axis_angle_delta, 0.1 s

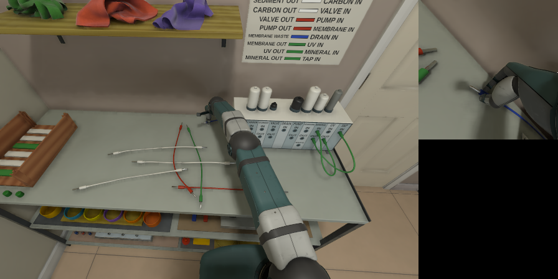R 834 211 814, 1 5 -100, 98 17 2, 1, tips 15 34 124, 17 56 125, 7 44 67. Base. Head 2 48. Camera 18 176 1559, 67 2 -74, 4 -100 0

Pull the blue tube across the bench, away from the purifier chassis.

position: 0.0 0.0 -0.1; gripper: 0.0; thumb: 0.4 1.9 -0.7; index: 0.3 -1.8 -0.8; middle: 0.0 0.0 -0.2
base: 0.0 0.0 0.0
